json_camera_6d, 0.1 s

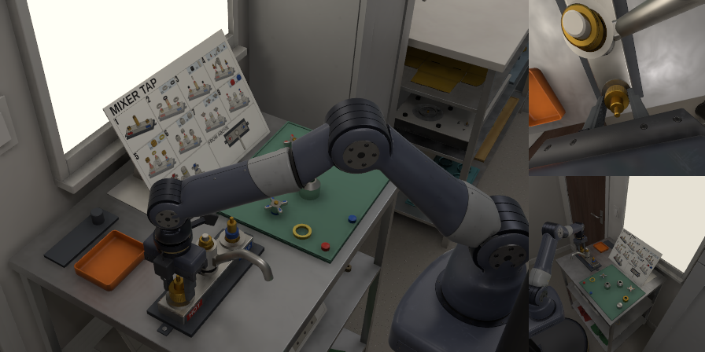R -164 217 1271, -1 76 65, 87 33 -37, 40. Base. Camera 1917, 1 -76 -65
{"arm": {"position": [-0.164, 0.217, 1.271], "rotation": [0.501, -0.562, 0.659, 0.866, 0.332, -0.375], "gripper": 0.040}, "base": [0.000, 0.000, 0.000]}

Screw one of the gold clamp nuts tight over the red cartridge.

{"arm": {"position": [-0.164, 0.217, 1.271], "rotation": [0.550, -0.542, 0.635, 0.835, 0.363, -0.413], "gripper": 0.023}, "base": [0.000, 0.000, 0.000]}
